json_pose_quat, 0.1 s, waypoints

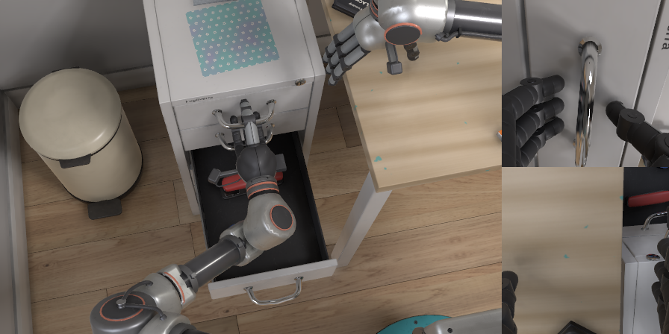R 599 96 431, 0 0 -100, 0 100 0, 126, tips 0 -75 145, 23 74 147, 0 74 147, -23 74 147. L 620 318 262, 100 1 -3, 3 0 100, 39, tips 0 29 144, 23 -28 147, 0 -28 147, -23 -28 146. Camera 65 407 1396, 36 -6 -93, -19 -98 -1
{"right": {"position": [0.599, 0.096, 0.431], "rotation": [0.000, 0.000, 1.000, 0.000], "gripper": 0.126, "thumb": [0.000, -0.075, 0.145], "index": [0.023, 0.074, 0.147], "middle": [0.000, 0.074, 0.147], "ring": [-0.023, 0.074, 0.147]}, "left": {"position": [0.620, 0.318, 0.262], "rotation": [0.490, 0.505, 0.509, 0.496], "gripper": 0.039, "thumb": [0.000, 0.029, 0.144], "index": [0.023, -0.028, 0.147], "middle": [0.000, -0.028, 0.147], "ring": [-0.023, -0.028, 0.146]}}

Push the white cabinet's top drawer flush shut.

{"right": {"position": [0.600, 0.096, 0.430]}, "left": {"position": [0.618, 0.317, 0.261], "rotation": [0.488, 0.506, 0.511, 0.494], "gripper": 0.040, "thumb": [0.000, 0.029, 0.145], "index": [0.023, -0.028, 0.146], "middle": [0.000, -0.029, 0.147]}}
